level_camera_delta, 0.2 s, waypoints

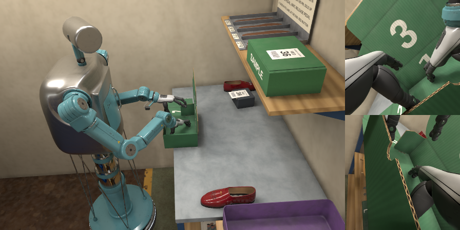R -52 1054 1229, 1 100 1, 71 -2 71, 96, tips 15 -37 106, 21 129 107, 4 131 108. L -52 955 1335, 50 87 -1, -87 50 1, 95, tips 17 5 124, 21 -104 125, 4 -106 126. Base. Camera 1901, -5 60 80, 100 8 0

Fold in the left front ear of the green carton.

R499509498499500501500t500504503i500500500m501495503 L507500505500500500501t499501500i500498500m500500500 B500500500
